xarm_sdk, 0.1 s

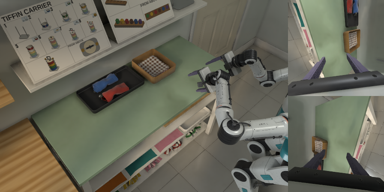R 553 -9 939, 68 1 -74, -73 14 -67, 90. L 583 142 939, 61 -30 -73, 73 -15 67, 90. Base. Camera 180 1124 1942, 41 -53 -74, -79 -62 0
right.set_servo_cartesian([553.1, -9.3, 938.6, -137.7, 5.9, -95.7])
right.set_gripper_position(598)
left.set_servo_cartesian([583.1, 142.0, 939.1, 137.7, 7.4, 72.0])
left.set_gripper_position(596)
base.move(0.0, 0.0, 0.0)

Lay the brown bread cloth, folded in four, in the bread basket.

finish()
